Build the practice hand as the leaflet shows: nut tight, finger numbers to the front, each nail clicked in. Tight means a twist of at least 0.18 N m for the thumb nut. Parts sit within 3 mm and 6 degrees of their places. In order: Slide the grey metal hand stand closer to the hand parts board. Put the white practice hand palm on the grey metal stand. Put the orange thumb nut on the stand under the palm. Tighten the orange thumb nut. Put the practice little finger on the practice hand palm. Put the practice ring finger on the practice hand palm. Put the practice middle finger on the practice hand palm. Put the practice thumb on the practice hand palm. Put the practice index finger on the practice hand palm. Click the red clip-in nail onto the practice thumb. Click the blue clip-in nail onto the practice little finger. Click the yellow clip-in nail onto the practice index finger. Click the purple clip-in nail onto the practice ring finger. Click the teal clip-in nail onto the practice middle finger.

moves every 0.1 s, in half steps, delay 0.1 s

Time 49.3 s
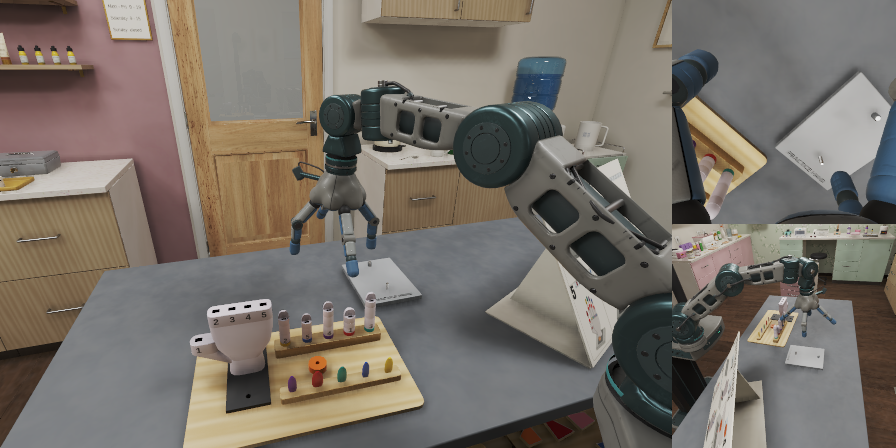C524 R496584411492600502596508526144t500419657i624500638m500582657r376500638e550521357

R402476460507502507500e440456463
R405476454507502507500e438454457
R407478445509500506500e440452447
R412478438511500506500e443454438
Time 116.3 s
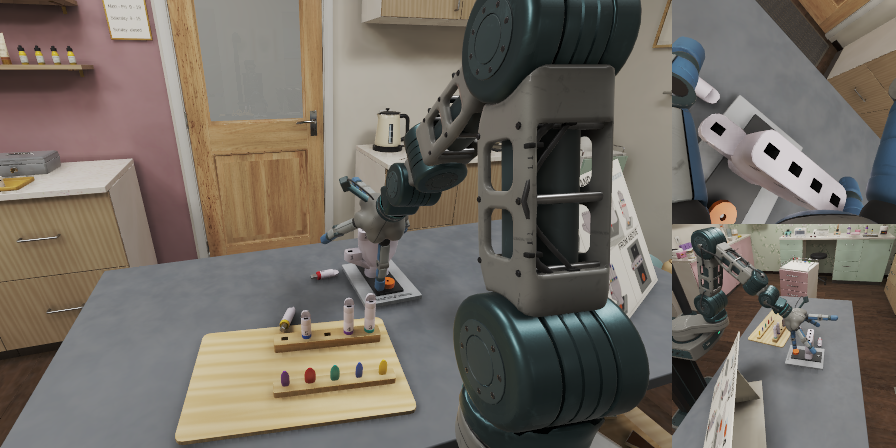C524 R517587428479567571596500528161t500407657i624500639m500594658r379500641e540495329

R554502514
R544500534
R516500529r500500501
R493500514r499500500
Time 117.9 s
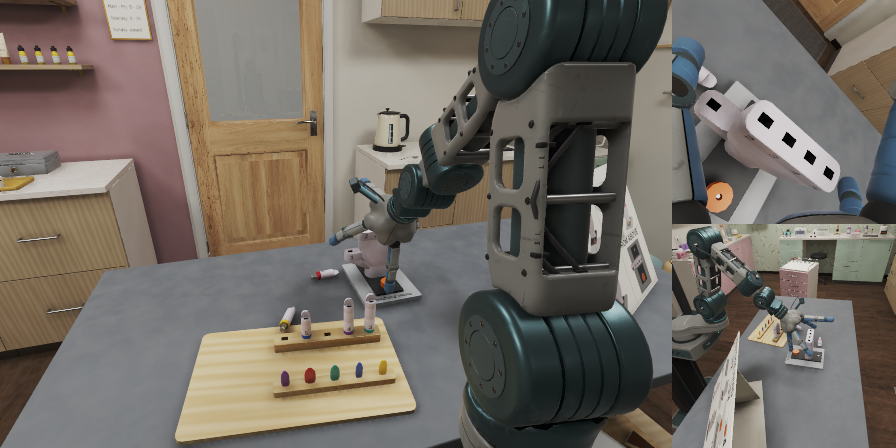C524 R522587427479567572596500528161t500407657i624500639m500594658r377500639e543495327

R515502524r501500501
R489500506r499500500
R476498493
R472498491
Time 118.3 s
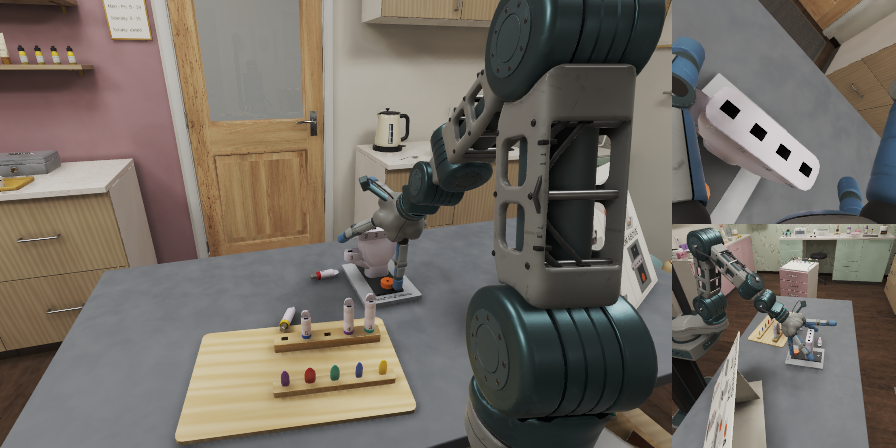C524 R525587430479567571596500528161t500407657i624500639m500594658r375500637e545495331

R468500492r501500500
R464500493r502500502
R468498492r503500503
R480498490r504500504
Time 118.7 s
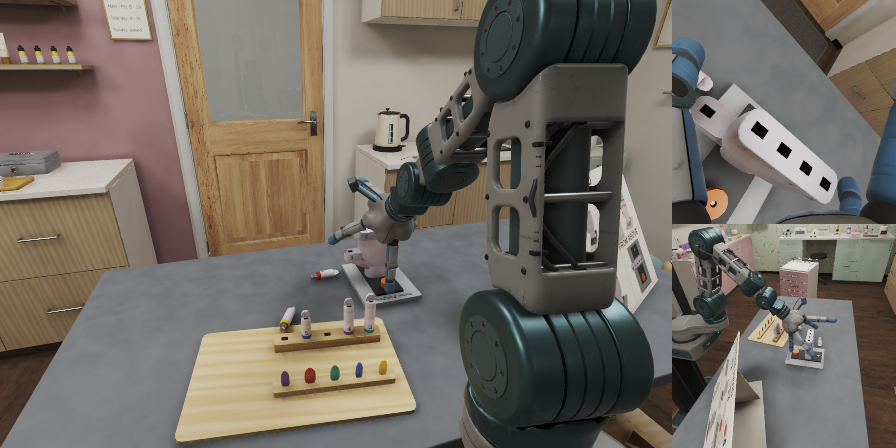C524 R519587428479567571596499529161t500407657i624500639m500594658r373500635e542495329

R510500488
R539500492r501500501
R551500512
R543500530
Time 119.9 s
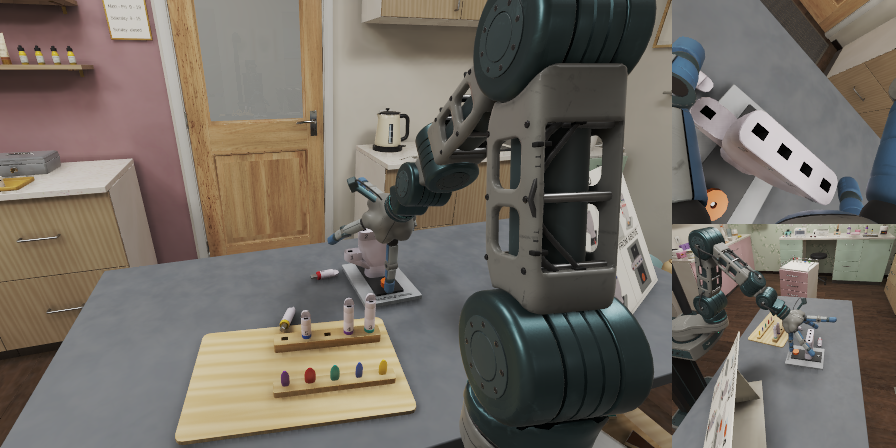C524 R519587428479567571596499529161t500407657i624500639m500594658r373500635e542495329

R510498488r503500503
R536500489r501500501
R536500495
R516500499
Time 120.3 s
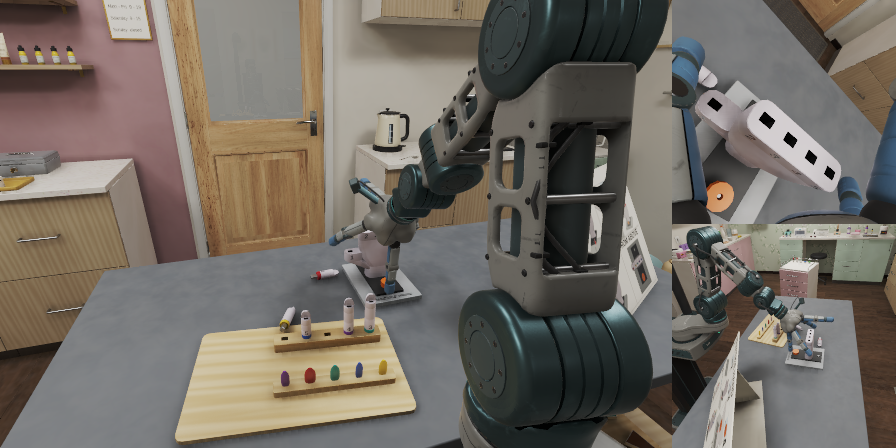C524 R522587426479567572596500528161t500407657i624500639m500594658r376500638e543495327

hold
hold
hold
hold
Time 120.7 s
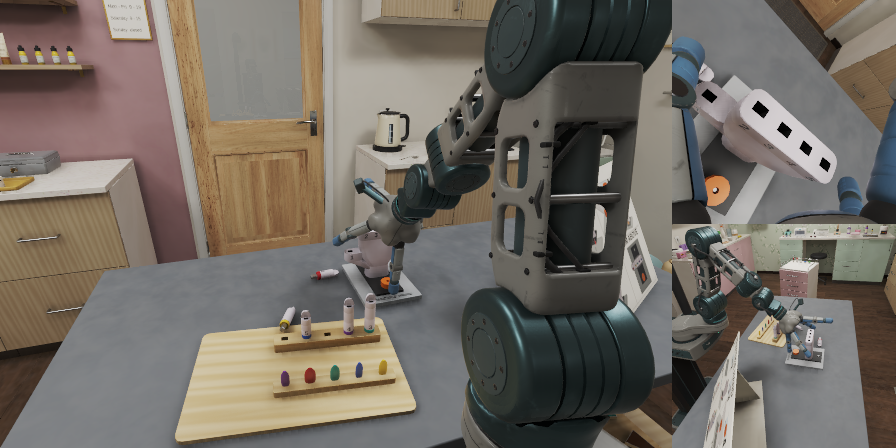C524 R523587426479567571596500528161t500407657i624500639m500594658r376500638e544494327

R500480500
R500460500
R500452500
R500460500
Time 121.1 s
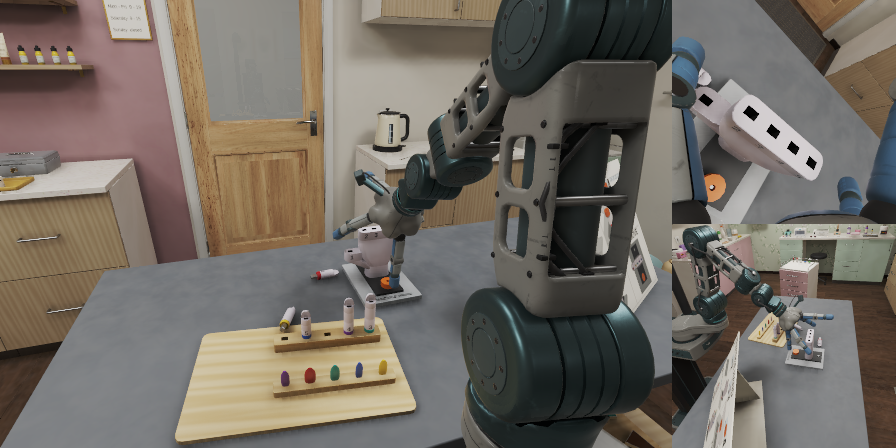C524 R523581426479567571596500528161t500407657i624500639m500594658r376500638e544494324

R500476500
hold
hold
hold
Ri499500501r502500501
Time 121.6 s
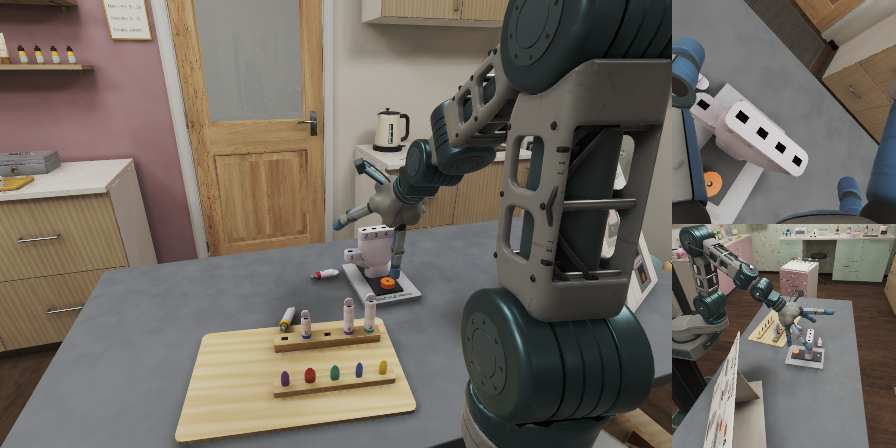C524 R523577426479567571596500528161t500407657i624500639m500594658r376500638e544493321

Ri492500507r508500507
Ri481500514r519500514
Ri474500516r525500516
Ri478500512r523500513
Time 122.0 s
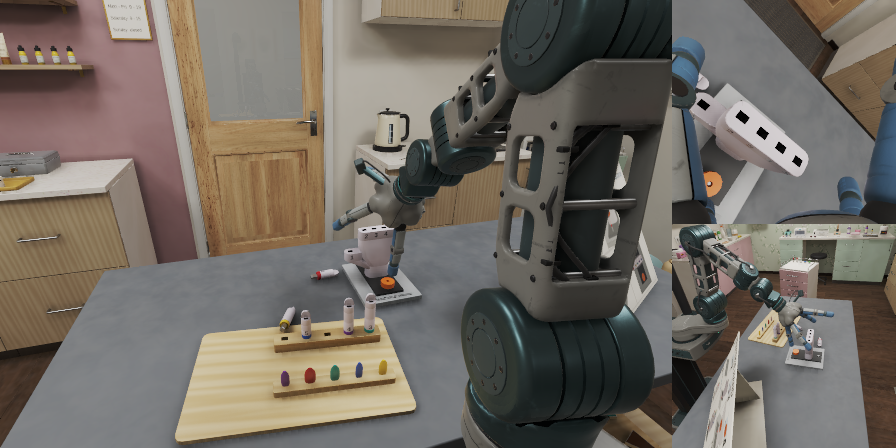C524 R523577426479567571596500528161t500407657i612500648m500594658r388500648e544493321

hold
hold
hold
Rr501500500
R500498500498502500500t500512500i487500501m500488500r512500500
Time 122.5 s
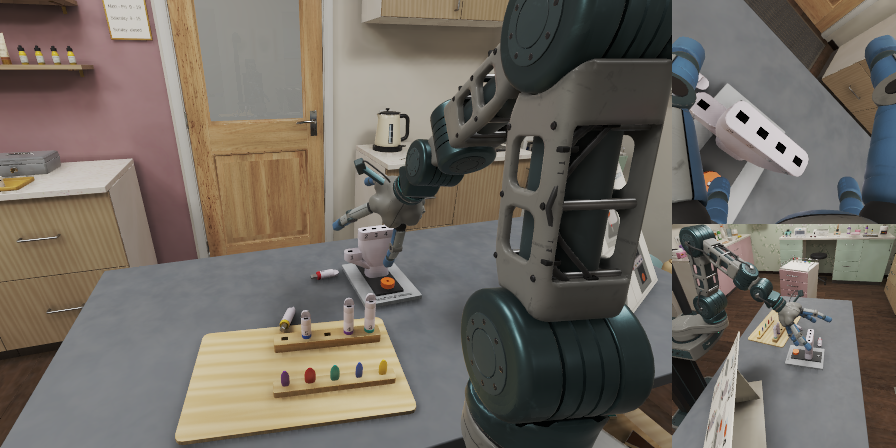C524 R523577426479567571596500528161t500407657i594500657m500594658r406500658e544493321

R500494500496502501500
R500492500494504501500t500511499i489500499m500490499r511500499
R500492500495504503500t500511499i490500499m500491499r510500499
R500492498493504504500t500512500i489500500m500490500r511500500
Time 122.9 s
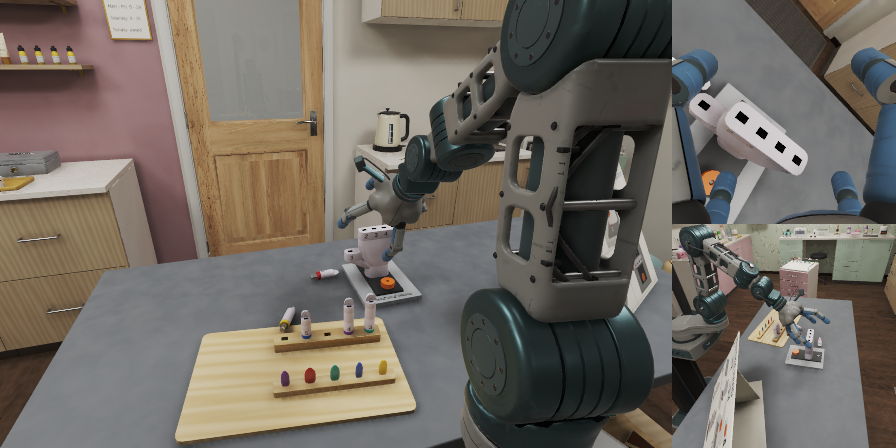C524 R523576426480568570596501526144t500419657i582500658m500582658r418500658e544493320

R502490498493504504500t500513500i488500500m500489500r512500500
R502490498491506504500t500513500i488500500m500489500r512500500
R501490496490508502500t500512500i489500500m500489500r512500500
R501490496488508502500t500513500i488500500m500489500r512500500
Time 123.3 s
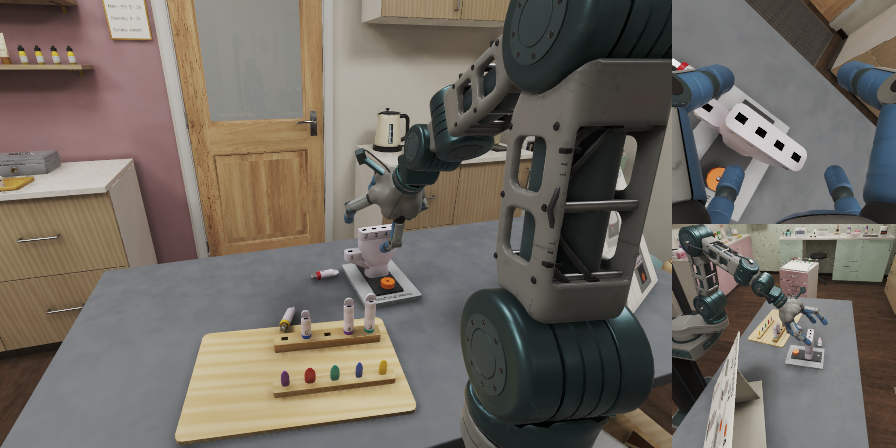C524 R523575425481572567597505523116t500436657i568500658m500570658r432500658e544493319

R501490494489508504500t500512500i488500500m500489500r512500500
R503492493489508504500t500512500i488500500m500489500r512500500
R504494491487508505500t500512500i488500500m500488500r512500500
R504494489486508503500t500512500i488500500m500488500r512500500
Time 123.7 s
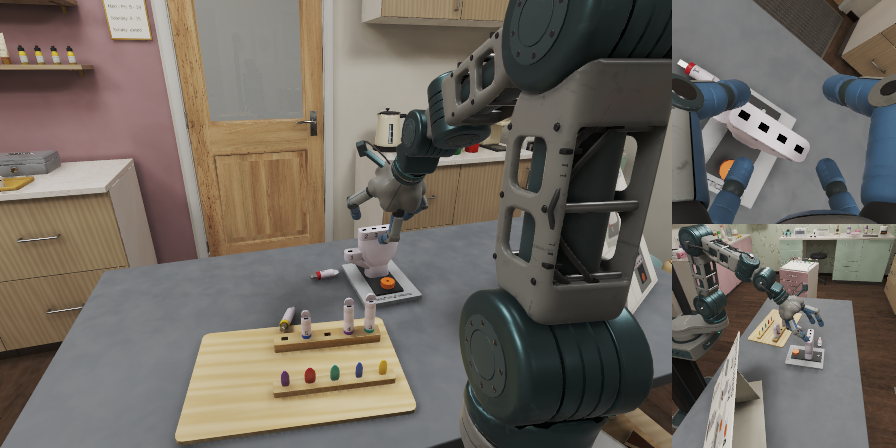C524 R523573424483577562598509516087t500451657i554500658m500557658r446500658e544493319

R504494489486510503500t500512500i488500500m500488500r512500500
R502494489486510503500t500512500i487500500m500487500r513500500
R504496487487510505500t500505500i487500500m500487500r513500500
R505498487489510504500t500505500i488500500m500487500r511500500
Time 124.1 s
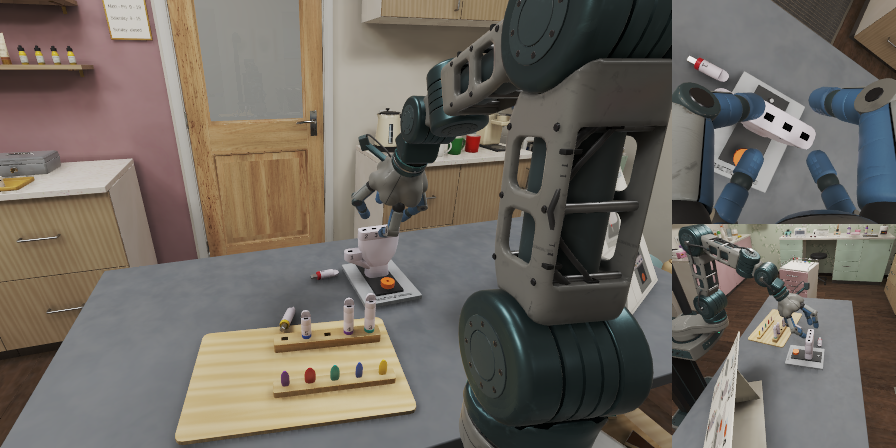C524 R524572421485582555599513508056t500467657i540500658m500542658r461500658e544493319

R505496485488510502500i494500500m500494500r506500500
R503498485486510503500i496500500m500494500r504500500
R503500485486510503500t500505498i492500497m500492497r508500497
R505502487486510503500t500501500i499500500m500497500r501500500
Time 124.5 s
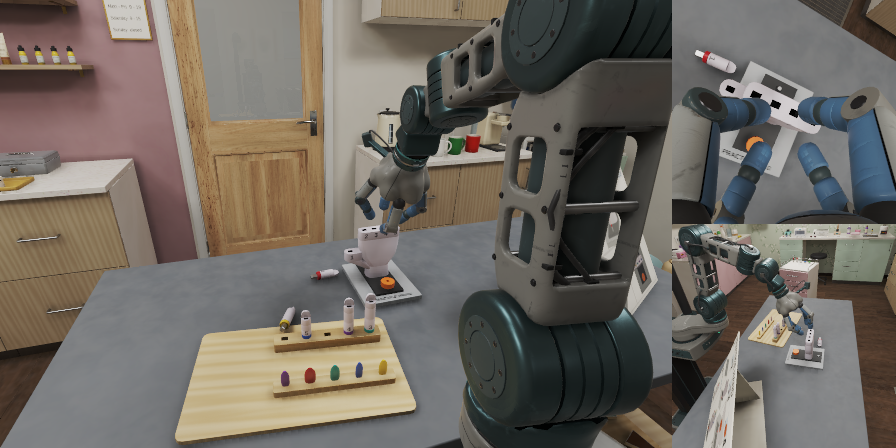C524 R525571418486586549599516500041t500472657i529500658m500531658r471500658e544493319

R505500487488510500500m500499500
R504502487488510500500t500498501
R504502487488510500500
R504504487486510503500
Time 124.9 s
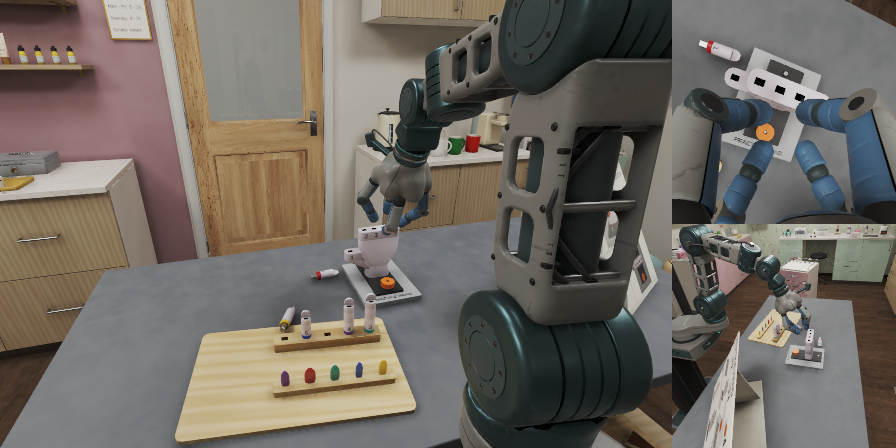C524 R526572415488590542598517491036t500473657i528500658m500528657r473500657e543493319

R502506489486512503500
R502508491488512500500
R502508491488510500500
R502506491490510500500
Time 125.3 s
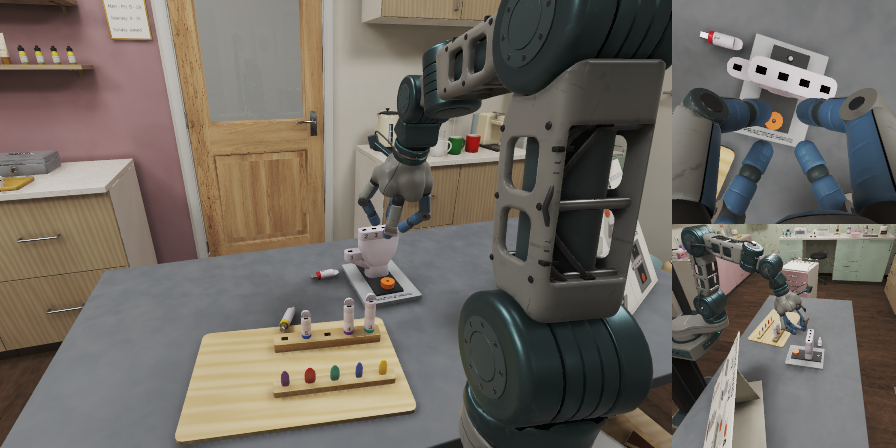C524 R527573413491594534597517481036t500472657i528500658m500528657r472500658e543493321

R503508493490510500500
R501510496490508500500
R502510498490508500500
R502508498492508500500
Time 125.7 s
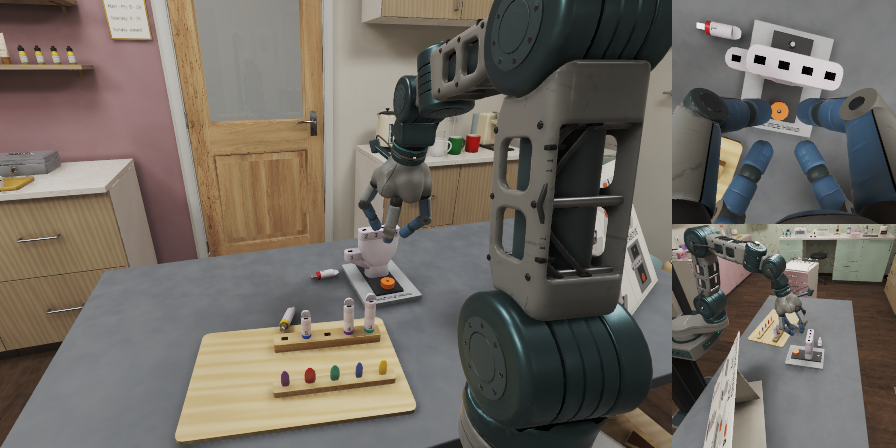C524 R527575411492596527595515474036t500472657i528500658m500528657r472500658e543494324

R500508498494508499500
R500508498494506499500
R500506498494506501500
R500506500494506501500
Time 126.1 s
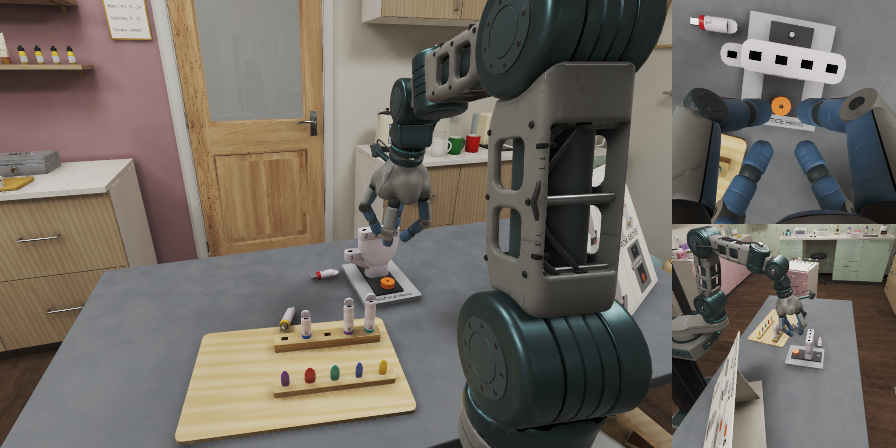C524 R527577410494597522594513468036t500472657i528500658m500528657r472500658e542495327

R500506500496504499500
R500506500498502498500
R500502500
hold
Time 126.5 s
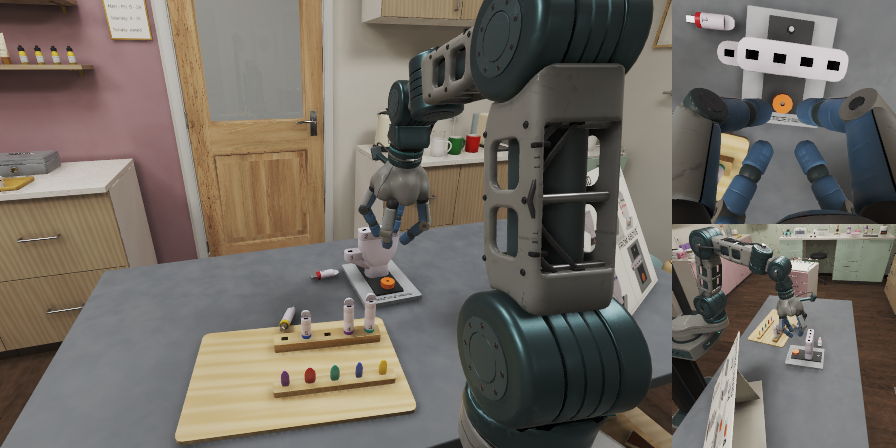C524 R527578410495598519593512464036t500472657i528500658m500528657r472500658e542495329

hold
hold
R502516500
R502536500
R500554500
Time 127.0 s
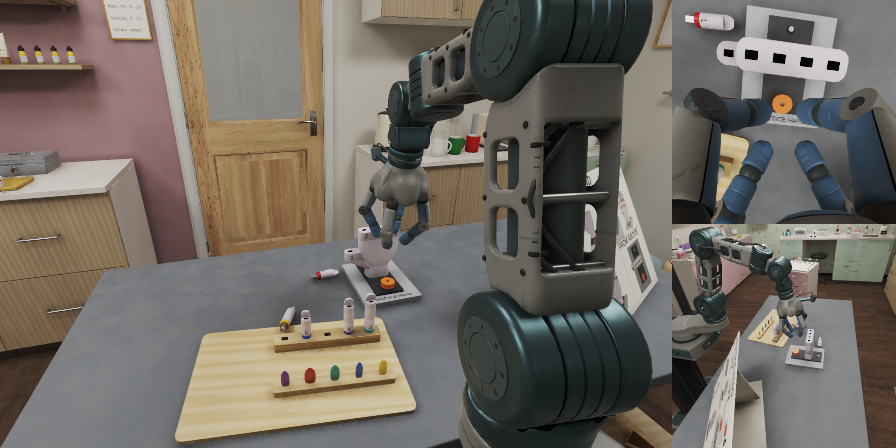C524 R527579410495598520593512464036t500472657i528500658m500528657r472500658e542495329

R500562500
R500570498
R500572500
R500566500
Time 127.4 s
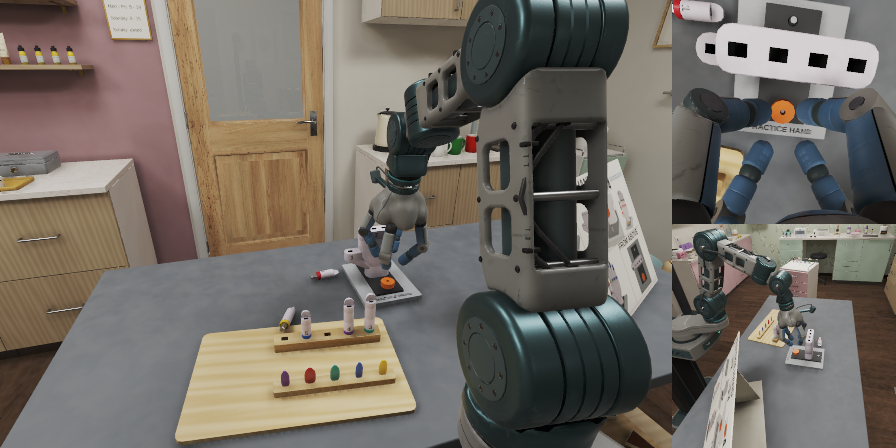C524 R528592410495598519593512464036t500472657i528500658m500528657r472500658e541497333

R500556500500500502500
R500542500
R502530500
R500516500
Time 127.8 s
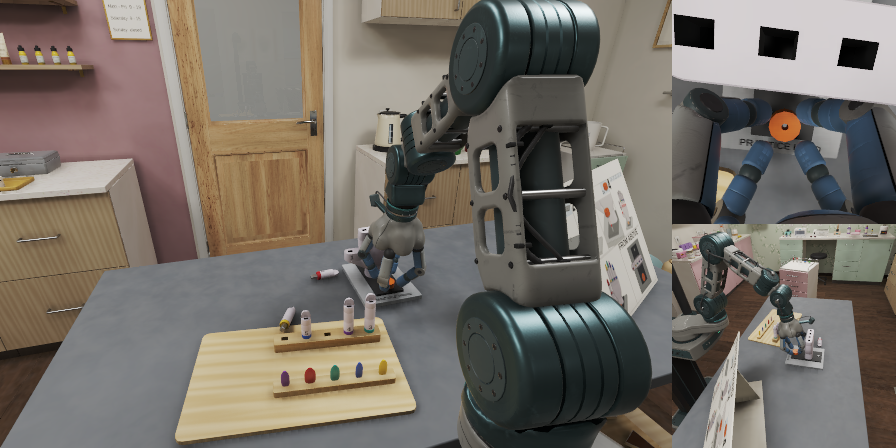C524 R528604410494598519592512464036t500472657i528500658m500528657r472500658e540499338

hold
hold
Rt500505500i495500500m500495500r505500500
hold
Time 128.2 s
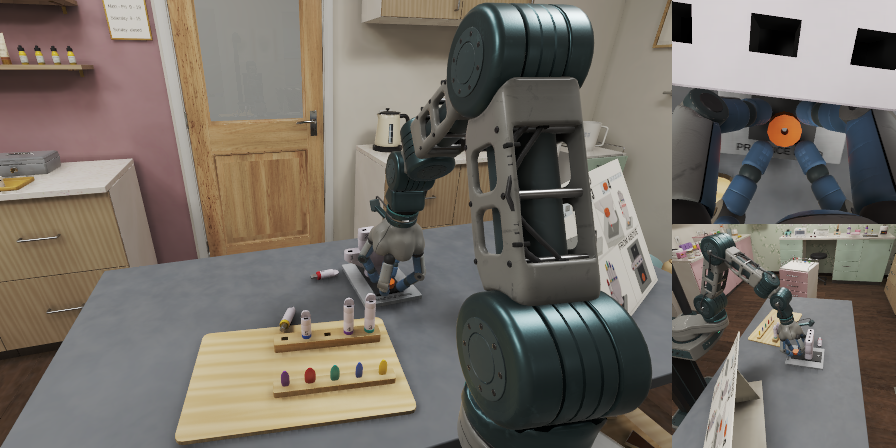C524 R528606410494598519592513464036t500472657i528500658m500527657r472500658e540500339

Rt500505500i494500500m500495500r501500500
Rt500501500i499500499m500495500
Ri500500499m500495500
Rt500507497i489500495m500492496r511500495
Rt500519491i471500485m500476486r528500486
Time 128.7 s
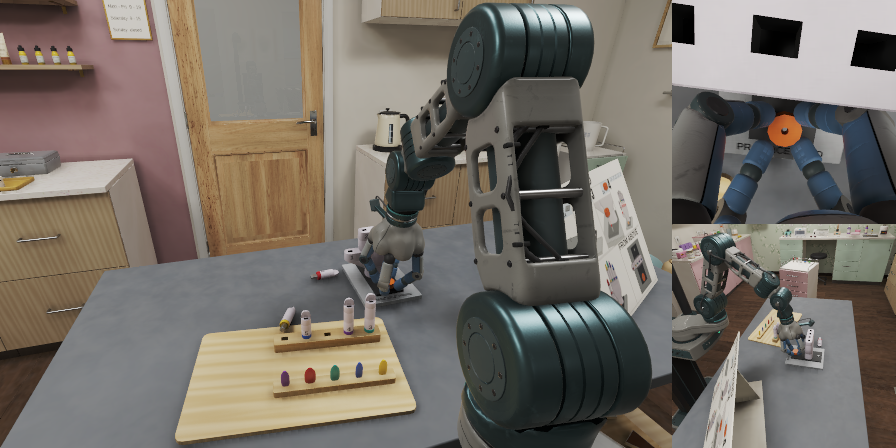C524 R528606410494598519593512464027t500476658i525500658m500522658r473500658e540500339

Rt500528483i458500473m500462473r540500474
Rt500530480i456500468m500459468r538500472
Rt500529482r537500473
Rm500460469
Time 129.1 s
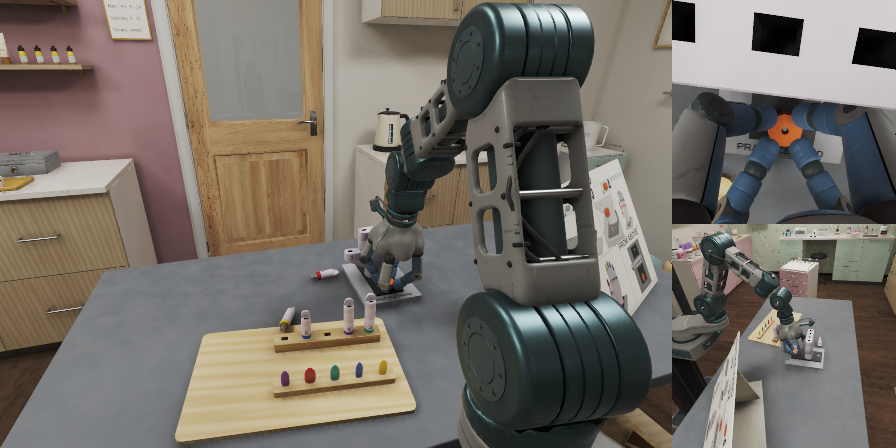C524 R528606410494598519593513464022t500479656i523500657m500520657r481500655e540500339

Rt500526484
Ri464500473r537500472
R500506502496502499500
R500506502496508501500
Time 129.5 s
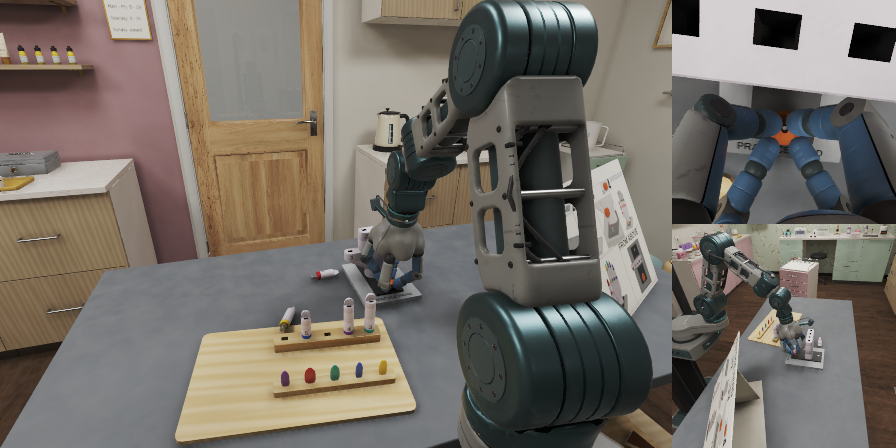C524 R528605410494598520592513464016t500484653i516500654m500519656r481500655e540499339

R500506502496514501500
R500506502495516503500
R500506502495518503500
R500506502495518505500
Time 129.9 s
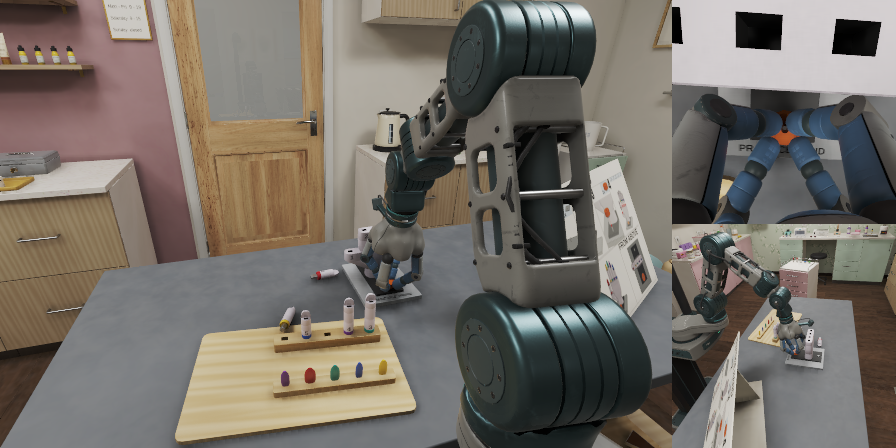C524 R528605410495598521589514457016t500484653i516500654m500519656r481500655e540499339

R500506502495518505500
R500506502495516503500
R500506502495512503500
R500506502495508503500
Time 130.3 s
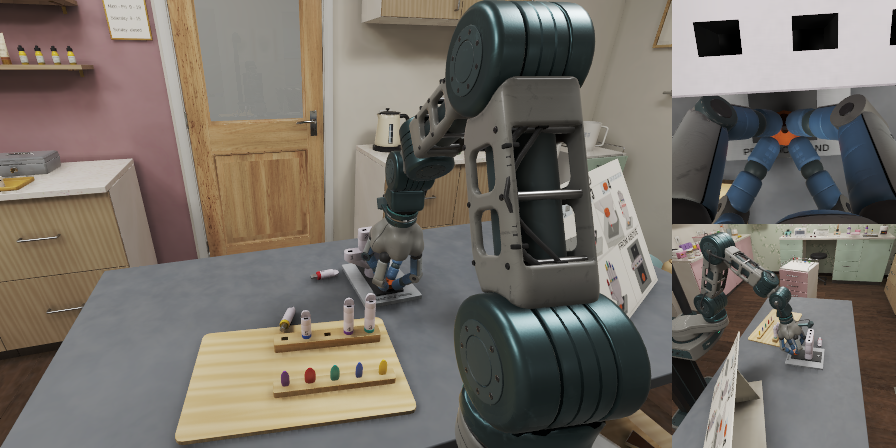C524 R527605410495598521583515447016t500484653i516500654m500519656r481500655e539500338

hold
hold
R500500502500500500500
hold
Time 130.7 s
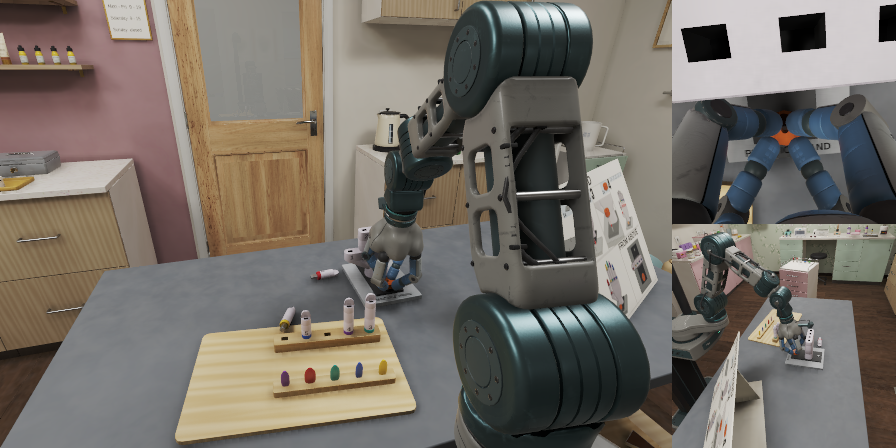C524 R527605410495598521582516444016t500484653i516500654m500519656r481500655e539500338

R500500502
hold
R500500500500500500500
hold
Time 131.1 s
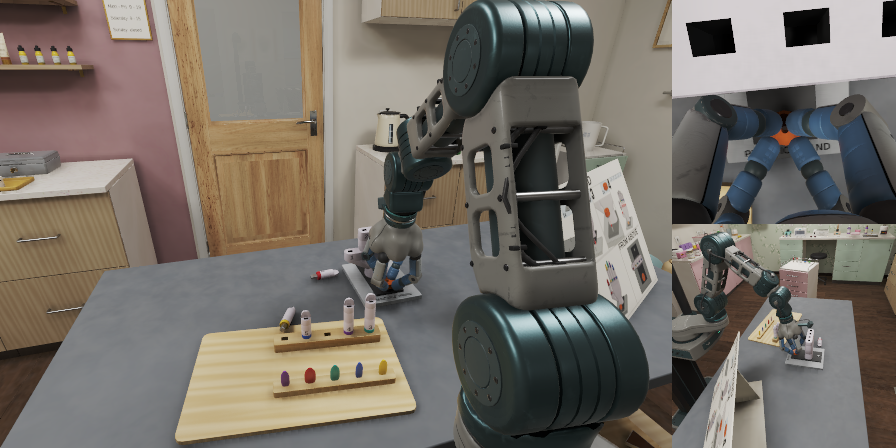C524 R527605410496597522582516445016t500484653i516500654m500519656r481500655e539499338

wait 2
Rt500522486
Rt500519489i468500478m500465475r533500477
Rt500507497i485500491m500481489r517500490
Rt500493503i504500501m500501499r498500500
Rt500489504i511500503m500508501r492500502
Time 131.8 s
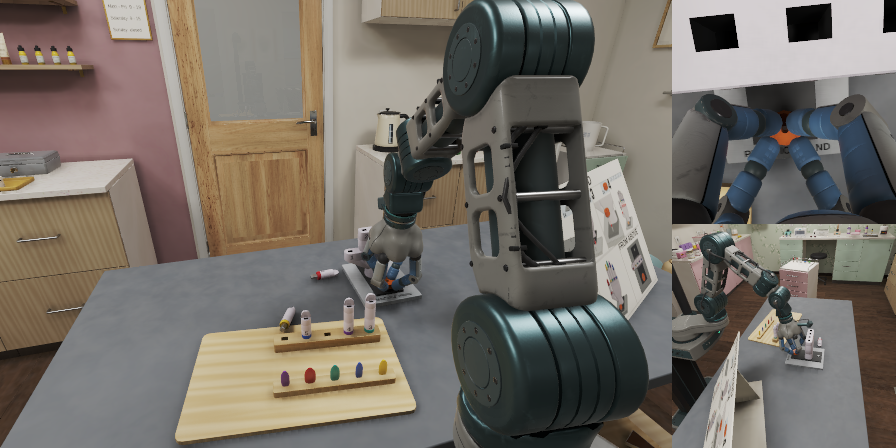C524 R527605410496597523582516445017t500484654i516500654m500520656r481500656e538499337

Rt500487504i513500504m500508501r491500502
Rt500488504i512500504m500507502
Rt500497501i505500502m500502501r498500501
Rt500501500i500500499
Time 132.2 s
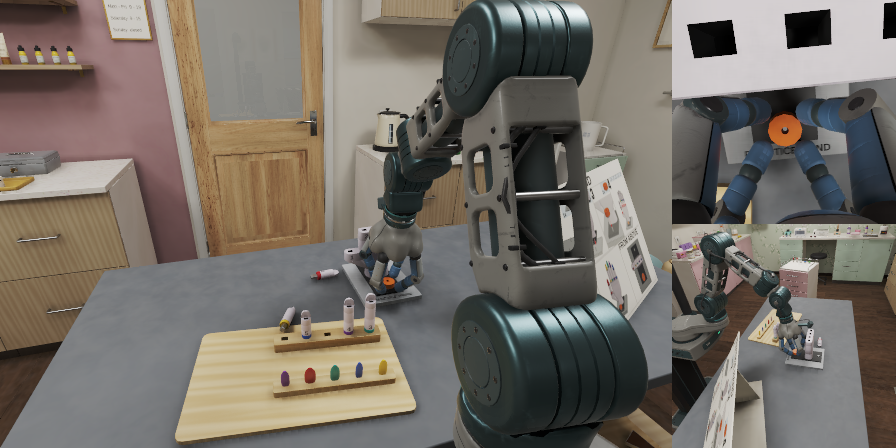C524 R527605410496597522582516445038t500470658i529500658m500528658r472500658e538499337

R502502502496492501500i498500499r501500500
R502504502494480499500t500502499
R502504502495472497500
R498502500499468494500
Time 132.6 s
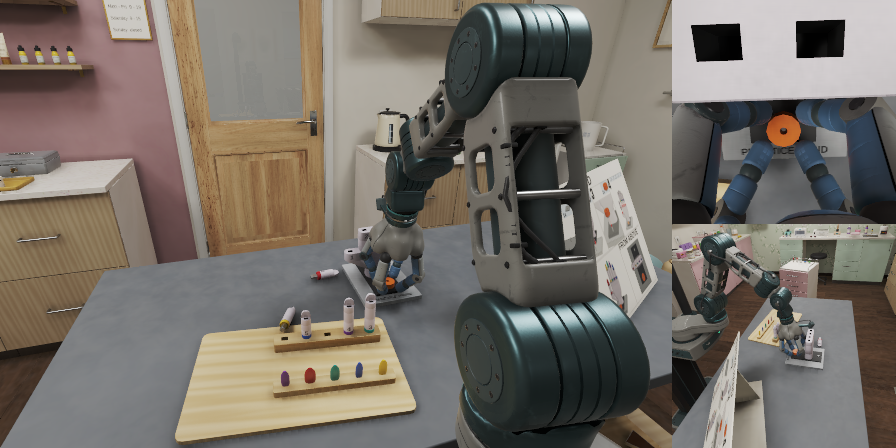C524 R528606410495598519587514452036t500473658i527500657m500527658r473500658e539500339

R498502500501476496500m500500499
hold
hold
Rt500501500m500499500r502500499
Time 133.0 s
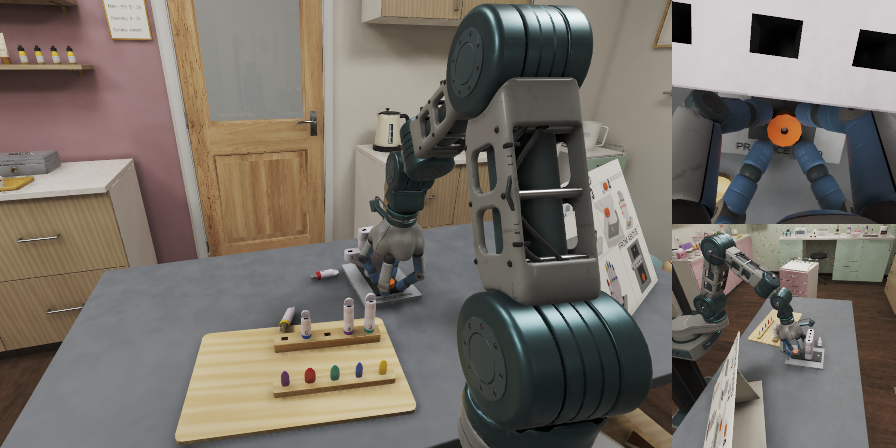C524 R528606410494598519593512464035t500473657i527500657m500527657r473500658e540500340

Rt500504500i496500500m500496500r506500499
Rt500504500r505500500
Rt500505500i496500500m500496500r501500500
Rt500499500i501500500m500496500r500500499
Rt500499500m500496501
Rt500502499i497500499m500499500r504500499
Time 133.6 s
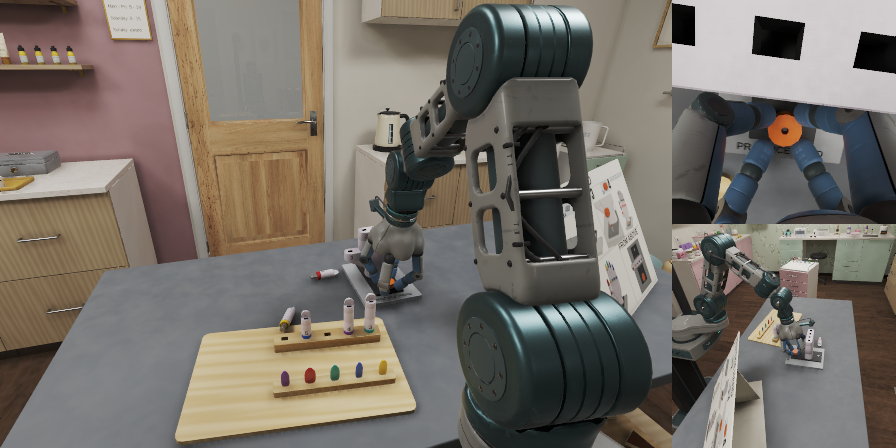C524 R528606410494598518593512464027t500476658i526500658m500522657r473500658e540500340

Rt500515493i478500490m500482490r522500490
Rt500525486i463500477m500466477r536500478
R500500500t500526485i462500475m500463474r534500478
Rt500527484i460500472m500460471r535500475
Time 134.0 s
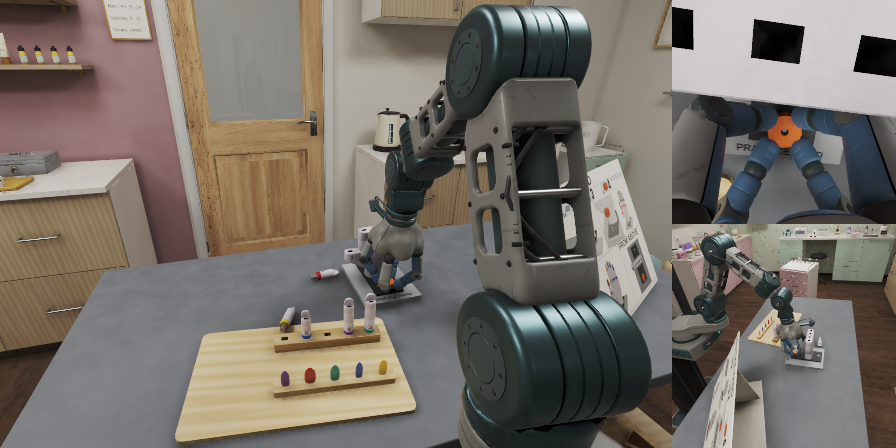C524 R528606410495598519593512465022t500479656i522500656m500520657r481500655e540500340

R500500500500504500500t500528483i459500470m500459468r537500473
R500500500498512502500
R500500500499518504500
R500500500499520504500
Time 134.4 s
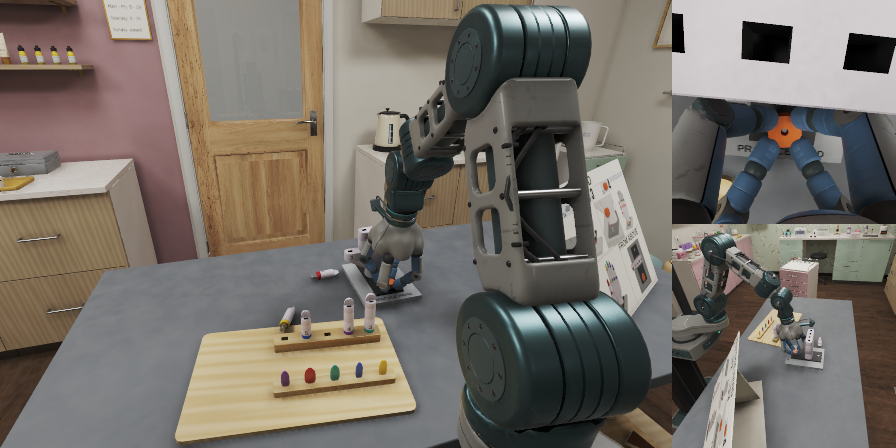C524 R528606410495598519591513460021t500480656i521500656m500520657r481500655e540500340

R500500500499520504500
R500500500498518502500
R500500500498516502500
R500500500498514502500
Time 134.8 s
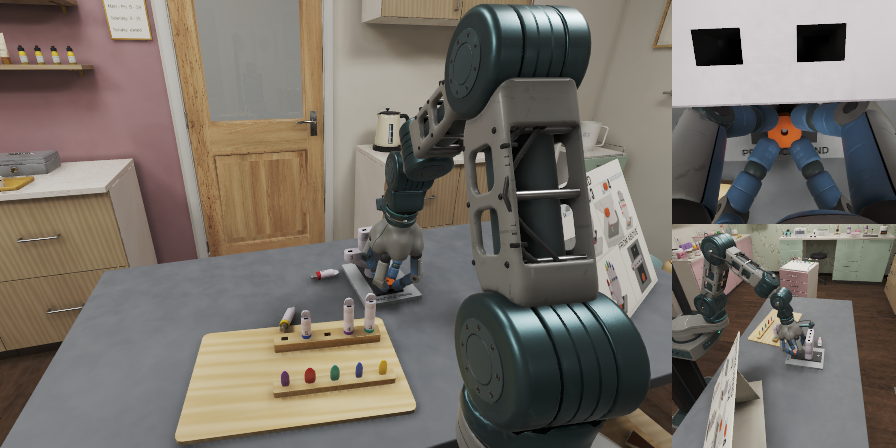C524 R527606410495598519584515449021t500480656i521500656m500520656r481500655e539500339

R500500500498510502500
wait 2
Rt500519489i470501481m500469480r528501482
Rt500506498i491500496m500490496r509500496
Rt500498500i501500500m500501500r499500500
